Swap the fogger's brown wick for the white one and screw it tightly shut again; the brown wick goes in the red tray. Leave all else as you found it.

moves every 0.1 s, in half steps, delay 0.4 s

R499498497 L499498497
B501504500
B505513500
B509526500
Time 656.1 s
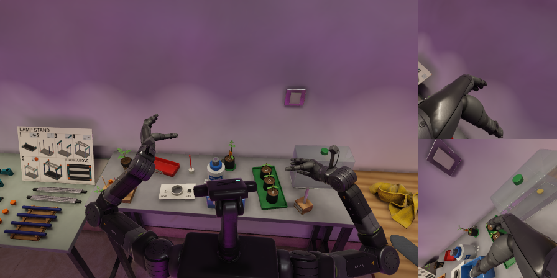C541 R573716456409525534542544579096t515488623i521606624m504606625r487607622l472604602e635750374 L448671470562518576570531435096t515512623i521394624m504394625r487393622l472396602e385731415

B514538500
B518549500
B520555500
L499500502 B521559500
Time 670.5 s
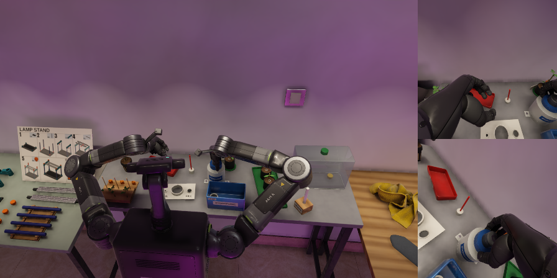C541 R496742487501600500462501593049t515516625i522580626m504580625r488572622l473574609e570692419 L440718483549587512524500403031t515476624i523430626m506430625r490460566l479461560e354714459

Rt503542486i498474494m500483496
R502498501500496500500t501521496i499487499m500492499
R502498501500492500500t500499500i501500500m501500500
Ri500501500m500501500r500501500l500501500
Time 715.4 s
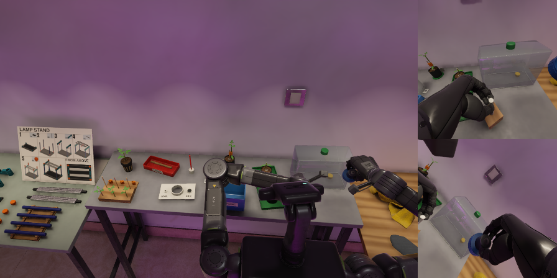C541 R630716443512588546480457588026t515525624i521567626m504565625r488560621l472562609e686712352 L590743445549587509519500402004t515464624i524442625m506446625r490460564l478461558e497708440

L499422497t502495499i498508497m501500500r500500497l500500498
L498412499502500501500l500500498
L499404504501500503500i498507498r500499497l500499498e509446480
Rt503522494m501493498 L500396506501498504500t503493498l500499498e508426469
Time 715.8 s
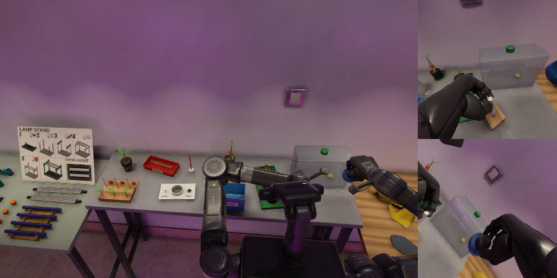C541 R630716443512588546480457588026t515525624i521567626m504565625r488560621l472562609e686712352 L590736445549586509519500402000t514461623i524441626m505451623r490460561l479460555e496703438

L505402518501496509500e517420461
L513426538503494518500r499499499l500499499e537438464
L517454550503494522500
L514482547504494520500
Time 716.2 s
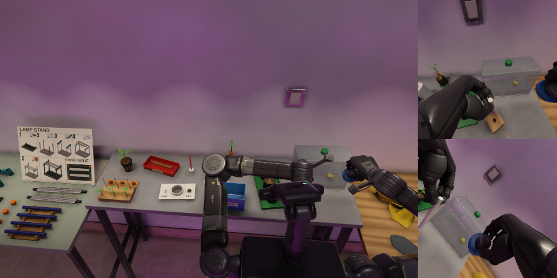C541 R630716443512588546480457588026t515525624i521567626m504565625r488560621l472562609e686712352 L591718446548587510519500402001t514462624i524442626m506451623r490459558l479459552e498692434

L507498532504496514500t503491497i499507497r500498499
L500502513502498507500t503493498
hold
Lt503496499i499505499m500498501r500500501
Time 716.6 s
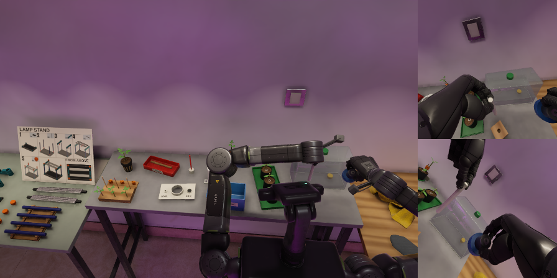C541 R630716443512588545480457588026t516525624i521567626m504565625r488560621l472562609e686712352 L593705454536592512523504403001t514462624i524442626m506451623r490458556l478458551e505683429

Ll500501501
L498498499r500501502
Lt502496499l501501502
B500502500
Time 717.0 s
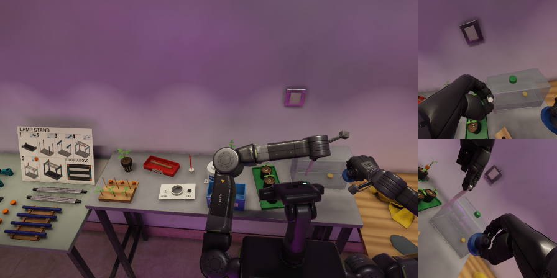C541 R630716443512588546480457588026t516525624i521567626m504565625r488560621l472562609e686712353 L593706457532594514524506403001t515462624i524442625m506451623r490457556l478458551e507683428

B502509500
B504518500
B506528500
B507538500
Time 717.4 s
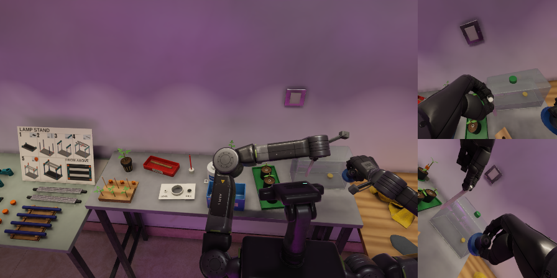C541 R630716443512588546480457588026t516525624i521567626m504565625r488560621l472562609e685712353 L594706457532594514524506403002t515463624i524442626m506449624r490458558l478459553e507683428

B509547500
B511553500
B512559501
B512563501
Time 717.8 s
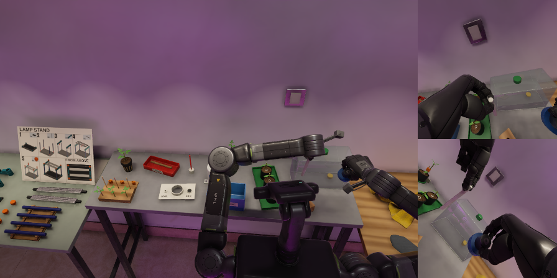C541 R622716446512588546480457588026t516525624i521567626m504565625r488560621l472562609e675711356 L585706460532594514524506403002t515463624i524442626m506449624r490458558l479459553e496683432

B513567500
B514569500
B514569500
B514568501
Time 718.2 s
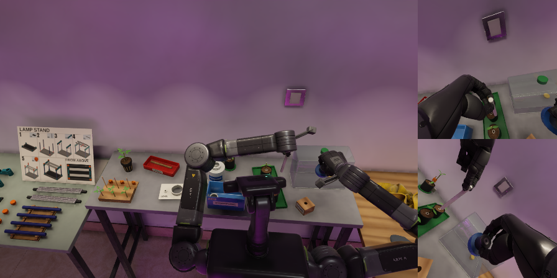C541 R599716453512588546479457588026t516525624i521567626m504565625r488560621l472562609e651712364 L562706467532594514524506403002t515463624i524442626m506449624r490458558l479459553e472683439

B513565500
B512561500
B511556500
B510549501
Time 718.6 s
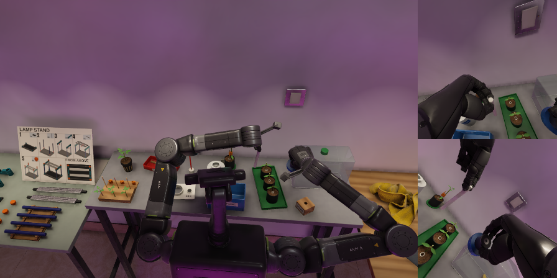C541 R566716463512588546479457588026t516525624i521567626m504565625r488560621l472562609e623712372 L530706477532594514524506403002t515463624i524442626m506449624r490458558l479459553e444683448

B509542500
B507534500
B505524500
B503514500
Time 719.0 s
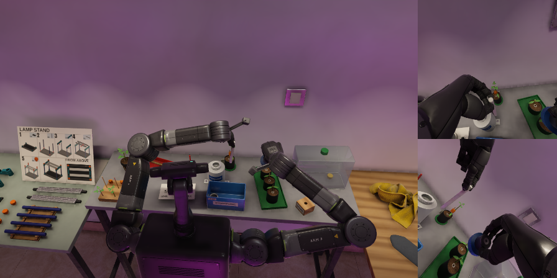C541 R543716470512588546479457588026t516525624i521567626m504565625r488560621l472562609e599712379 L506706484532594514524506403002t515463624i524442626m506449624r490458558l479459553e421683455

hold
hold
hold
hold
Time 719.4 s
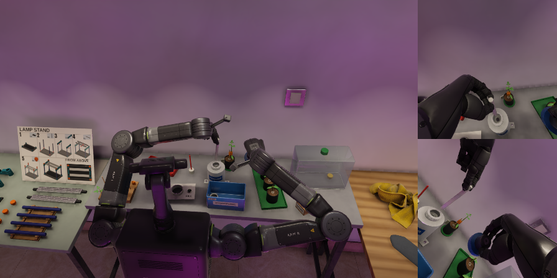C541 R532716474512588545479457588026t516525624i521567626m504565625r488560621l472562609e588712383 L495706487532594514524506403002t515463624i524442626m506449624r490458558l479459553e410683458

hold
hold
hold
hold
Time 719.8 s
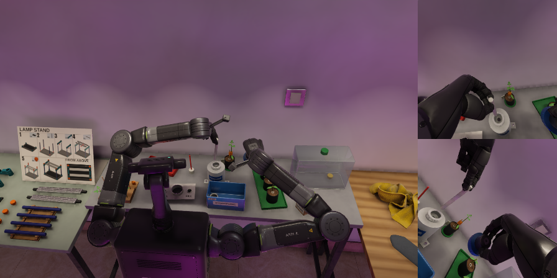C541 R533716473512588546480457588026t516525624i521567626m504565625r488560621l472562609e588712383 L497706487532594514524506403002t515463624i524442626m506449624r490458558l479459553e410683458

hold
hold
hold
L492504499497500495500
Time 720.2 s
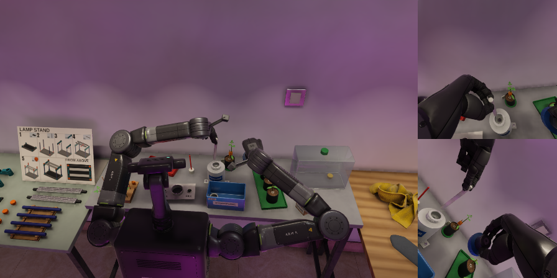C541 R532716474512588546479457588026t516525624i521567626m504565625r488560621l472562609e588712383 L496706487532594514524506403002t515463624i524442626m506449624r490458558l479459553e410683458

L488510498495500490500
L485516499494500487500
L486518498494500487500
L490522499495500490500
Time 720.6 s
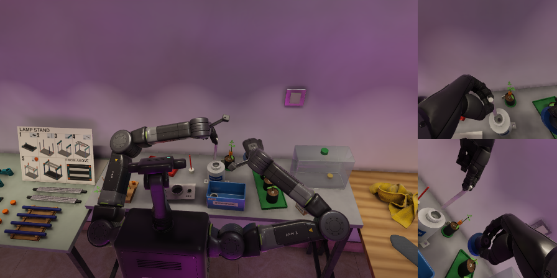C541 R532716474512588546479457588026t516525624i521567626m504565625r488560621l472562609e588712383 L496706487532594514524506403002t515463624i524442626m506449624r490458558l479459553e409683459

L492524498496500492500
L496526499
L497526497
L499528497
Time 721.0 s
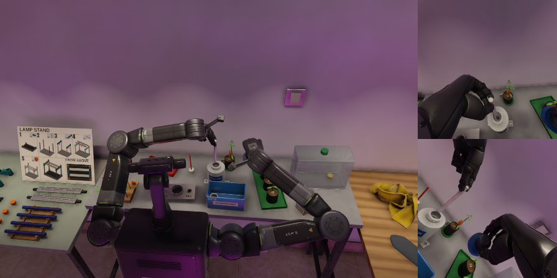C541 R532716474512588546479457588026t516525624i521567626m504565625r488560621l472562609e588712383 L494710487540591510524500403002t515463624i524442626m506449624r490458558l479459553e404687462

L496528499
L496532499
L497536497
L499544497e496516507
